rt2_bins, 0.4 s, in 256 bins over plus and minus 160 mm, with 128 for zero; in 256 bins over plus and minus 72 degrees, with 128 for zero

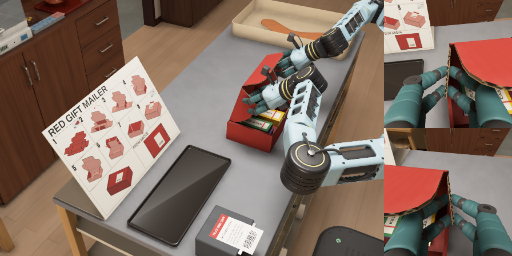R 513 -112 1008, 76 5 -65, 10 -99 4, 0, tips 19 -3 130, 19 9 129, -19 12 130, -19 0 127. L 516 115 1008, 76 -6 -64, -11 -99 -4, 0, tips 18 6 130, 19 -6 130, -19 -8 131, -19 4 129. Base. Camera 187 1087 1764, 37 -67 -64, -88 -47 -1

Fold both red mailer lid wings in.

0 127 129 128 130 126 124 255 128 128 128 128 128 128 128 128 128 128 128 128 126 127 127 127 126 131 255 128 128 128 128 128 128 128 128 128 128 128 128 128 128 128
